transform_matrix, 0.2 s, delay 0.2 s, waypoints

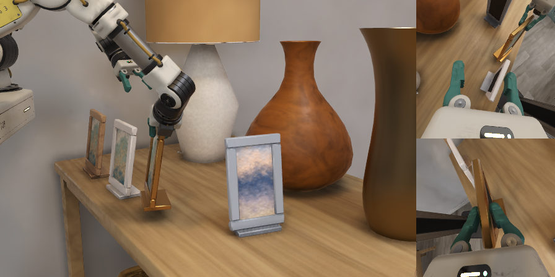R 496 -5 227, -20 75 -64, 98 11 -18, 15. L 442 265 310, 48 -57 -67, -76 -65 0, 72. Camera 490 -1137 481, 11 97 -23, 99 -11 -1
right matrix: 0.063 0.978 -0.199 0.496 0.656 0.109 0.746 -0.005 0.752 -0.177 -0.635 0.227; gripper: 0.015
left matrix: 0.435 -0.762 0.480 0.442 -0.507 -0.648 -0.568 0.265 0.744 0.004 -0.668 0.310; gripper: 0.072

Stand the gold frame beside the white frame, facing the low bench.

right matrix: -0.117 0.914 -0.388 0.493 0.641 0.368 0.674 -0.003 0.759 -0.170 -0.629 0.218; gripper: 0.000
left matrix: 0.435 -0.761 0.481 0.442 -0.510 -0.649 -0.565 0.266 0.742 0.001 -0.670 0.310
